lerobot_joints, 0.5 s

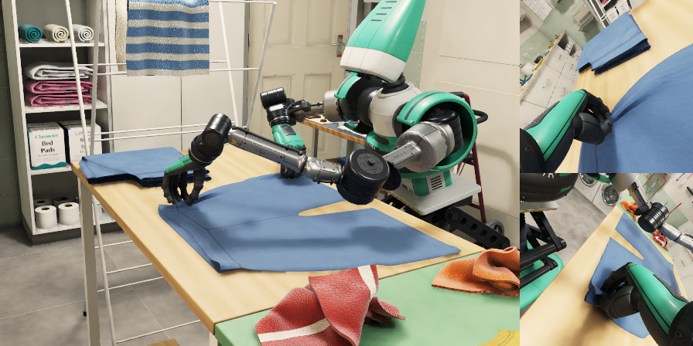R joints 86 48 -61 126 102 -76 -29, 390 -31 15, 1 1 -100, -22 98 0, 8, tips 15 38 123, 21 60 125, 4 62 125, -12 60 122, -28 62 109. L joints 91 29 -50 62 81 -77 -34, 710 152 14, 1 -1 -100, -55 84 -2, 0, tips 16 -45 120, 21 -60 123, 4 -61 123, -12 -61 122, -28 -63 109. Torso joints 103. Base. Camera 893 1429 478, -26 -92 -29, -97 26 3
{"right_j1.pos": 86.2, "right_j2.pos": 47.7, "right_j3.pos": -60.6, "right_j4.pos": 125.5, "right_j5.pos": 101.8, "right_j6.pos": -75.5, "right_j7.pos": -29.0, "right_grip.pos": 8, "right_thumb_x.pos": 15.3, "right_thumb_y.pos": 38.3, "right_thumb_z.pos": 122.6, "right_index_x.pos": 20.9, "right_index_y.pos": 60.2, "right_index_z.pos": 124.5, "right_middle_x.pos": 4.0, "right_middle_y.pos": 61.7, "right_middle_z.pos": 124.5, "right_ring_x.pos": -12.3, "right_ring_y.pos": 60.2, "right_ring_z.pos": 121.8, "right_little_x.pos": -28.0, "right_little_y.pos": 62.0, "right_little_z.pos": 109.0, "left_j1.pos": 91.4, "left_j2.pos": 29.4, "left_j3.pos": -49.9, "left_j4.pos": 61.9, "left_j5.pos": 81.3, "left_j6.pos": -76.7, "left_j7.pos": -33.9, "left_grip.pos": 0, "left_thumb_x.pos": 16.0, "left_thumb_y.pos": -45.0, "left_thumb_z.pos": 119.7, "left_index_x.pos": 20.8, "left_index_y.pos": -59.6, "left_index_z.pos": 123.3, "left_middle_x.pos": 3.9, "left_middle_y.pos": -60.7, "left_middle_z.pos": 123.3, "left_ring_x.pos": -12.1, "left_ring_y.pos": -61.3, "left_ring_z.pos": 121.8, "left_little_x.pos": -27.9, "left_little_y.pos": -62.9, "left_little_z.pos": 109.4, "t1.pos": 103.3, "forward.pos": 0.0, "left.pos": 0.0, "turn_left.pos": 0.0}

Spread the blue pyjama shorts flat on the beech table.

{"right_j1.pos": 86.1, "right_j2.pos": 46.8, "right_j3.pos": -61.1, "right_j4.pos": 125.4, "right_j5.pos": 101.0, "right_j6.pos": -75.2, "right_j7.pos": -28.4, "right_grip.pos": 0, "right_thumb_x.pos": 19.1, "right_thumb_y.pos": 68.9, "right_thumb_z.pos": 107.5, "right_index_x.pos": 20.4, "right_index_y.pos": 42.5, "right_index_z.pos": 117.6, "right_middle_x.pos": 4.9, "right_middle_y.pos": 52.6, "right_middle_z.pos": 121.5, "right_ring_x.pos": -12.3, "right_ring_y.pos": 57.0, "right_ring_z.pos": 121.8, "right_little_x.pos": -27.3, "right_little_y.pos": 58.6, "right_little_z.pos": 109.2, "left_j1.pos": 90.9, "left_j2.pos": 30.2, "left_j3.pos": -49.8, "left_j4.pos": 62.5, "left_j5.pos": 81.4, "left_j6.pos": -77.0, "left_j7.pos": -34.1, "left_grip.pos": 0, "left_thumb_x.pos": 18.9, "left_thumb_y.pos": -68.4, "left_thumb_z.pos": 107.9, "left_index_x.pos": 20.4, "left_index_y.pos": -43.6, "left_index_z.pos": 118.0, "left_middle_x.pos": 4.3, "left_middle_y.pos": -53.3, "left_middle_z.pos": 121.0, "left_ring_x.pos": -12.1, "left_ring_y.pos": -57.8, "left_ring_z.pos": 121.7, "left_little_x.pos": -28.0, "left_little_y.pos": -60.0, "left_little_z.pos": 109.4, "t1.pos": 102.9, "forward.pos": 0.0, "left.pos": 0.0, "turn_left.pos": 0.0}
